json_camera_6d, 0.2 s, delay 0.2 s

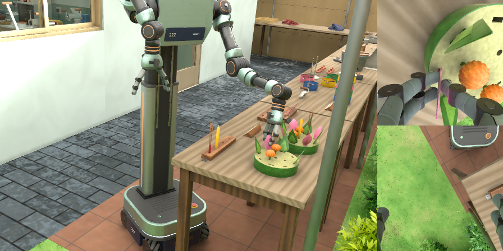R -152 -148 1536, -6 93 37, 84 -15 52, 126, tips 0 -75 146, 12 74 147, -12 74 147. L 368 76 1715, -23 97 2, 27 8 -96, 0, tips 0 8 146, 12 -8 147, -12 -8 146. Base. Camera 763, 6 -93 -37
{"right": {"position": [-0.152, -0.148, 1.536], "rotation": [-0.538, -0.345, 0.769, 0.841, -0.154, 0.519], "gripper": 0.126, "thumb": [0.000, -0.075, 0.146], "index": [0.012, 0.074, 0.147], "middle": [-0.012, 0.074, 0.147]}, "left": {"position": [0.368, 0.076, 1.715], "rotation": [0.936, 0.211, 0.281, 0.269, 0.085, -0.960], "gripper": 0.000, "thumb": [0.000, 0.008, 0.146], "index": [0.012, -0.008, 0.147], "middle": [-0.012, -0.008, 0.146]}, "base": [0.000, 0.000, 0.000]}

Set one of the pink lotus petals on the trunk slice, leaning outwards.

{"right": {"position": [-0.152, -0.148, 1.536], "rotation": [-0.538, -0.344, 0.769, 0.841, -0.153, 0.520], "gripper": 0.126, "thumb": [0.000, -0.075, 0.146], "index": [0.012, 0.074, 0.147], "middle": [-0.012, 0.074, 0.147]}, "left": {"position": [0.368, 0.074, 1.717], "rotation": [0.936, 0.211, 0.281, 0.268, 0.085, -0.960], "gripper": 0.003, "thumb": [0.000, 0.010, 0.146], "index": [0.012, -0.010, 0.147], "middle": [-0.012, -0.010, 0.146]}, "base": [0.000, 0.000, 0.000]}
